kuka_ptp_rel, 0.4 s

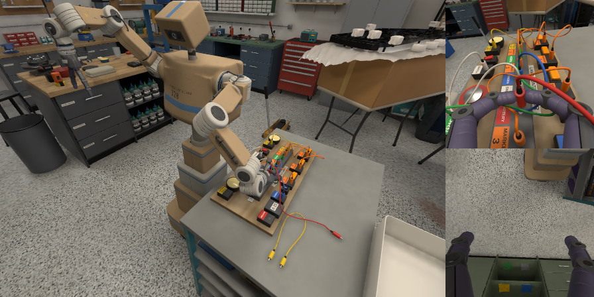R joints 148 10 -146 67 -84 64 32, 429 -290 1225, 2 0 -100, 0 100 0, 126, tips 0 -74 146, 0 74 147. L joints 94 10 130 92 34 66 68, 95 508 940, -91 -8 -41, -5 100 -7, 7, tips 0 13 130, 0 -11 130. Torso joints 527. Base. Camera 744 729 1551, -64 -48 -60, -60 80 0

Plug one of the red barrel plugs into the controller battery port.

L: PTP_REL {A1 -3.18, A2 2.07, A3 3.53, A4 -4.22, A5 -0.79, A6 -0.12, A7 2.29}
L: GRIP(0.0)
L: SET_thumb({thumb_x 0.0, thumb_y -1.3, thumb_z -1.2})
L: SET_index({index_x 0.0, index_y 2.0, index_z -1.2})
